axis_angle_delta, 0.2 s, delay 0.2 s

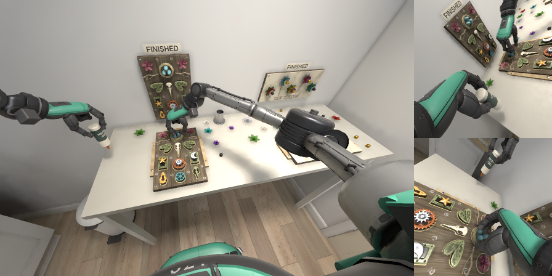R 576 9 69, 0 1 -100, 25 97 1, 23, tips 15 27 125, 24 65 126, 6 65 125, -10 40 64, -21 39 58. L 543 287 161, 9 -7 -99, -75 65 -11, 28, tips 15 -25 124, 23 -68 125, 6 -68 125, -10 -43 55, -22 -42 51. Base. Head -12 42. Camera 112 -17 497, 68 -15 -72, -21 -98 2

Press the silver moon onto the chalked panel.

right position: -8.6 -3.1 -0.1; rotation: 0.01 0.06 1.00 8.3; gripper: 2.2; thumb: 0.0 0.1 0.0; index: 0.0 0.0 0.0; middle: 0.0 0.0 0.0; ring: 0.0 0.0 0.2; little: 0.0 0.0 0.1
left position: 0.0 0.0 0.1; rotation: 0.94 -0.33 0.10 0.1; gripper: 1.3; thumb: 0.1 -0.9 -0.2; index: -0.1 0.4 -0.1; middle: 0.0 0.4 -0.1; ring: 0.0 0.0 0.0; little: 0.1 0.1 0.1
base: 0.0 0.0 0.0
head: 0.0 -0.1
